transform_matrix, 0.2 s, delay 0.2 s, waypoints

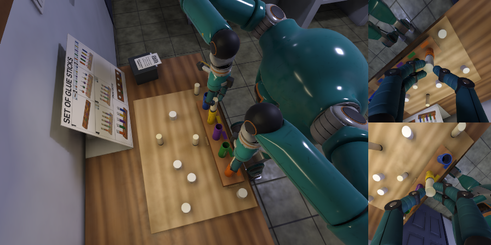R 355 2 193, -1 0 -100, -77 -64 0, 13, tips 0 -16 145, 12 15 146, -12 14 147. L 353 225 189, 1 -1 -100, 65 76 0, 12, tips 0 15 145, 12 -16 146, -12 -13 146. Base. Camera 545 392 780, -9 -48 -87, -98 22 -1
right matrix: 0.644 -0.765 -0.008 0.355 -0.765 -0.644 0.004 0.002 -0.008 0.004 -1.000 0.193; gripper: 0.013; thumb: 0.000 -0.016 0.145; index: 0.012 0.015 0.146; middle: -0.012 0.014 0.147
left matrix: -0.764 0.645 0.006 0.353 0.645 0.764 -0.006 0.225 -0.008 0.000 -1.000 0.189; gripper: 0.012; thumb: 0.000 0.015 0.145; index: 0.012 -0.016 0.146; middle: -0.012 -0.013 0.146
base: 0.000 0.000 0.000

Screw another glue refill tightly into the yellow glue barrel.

right matrix: 0.644 -0.765 -0.008 0.355 -0.765 -0.644 0.004 0.003 -0.008 0.004 -1.000 0.190; gripper: 0.000; thumb: 0.000 -0.003 0.139; index: 0.012 0.004 0.142; middle: -0.012 0.002 0.142
left matrix: -0.757 0.654 0.006 0.353 0.653 0.757 -0.013 0.225 -0.013 -0.006 -1.000 0.189; gripper: 0.000; thumb: 0.000 0.002 0.139; index: 0.012 -0.004 0.141; middle: -0.012 -0.005 0.143
base: 0.000 -0.001 0.000
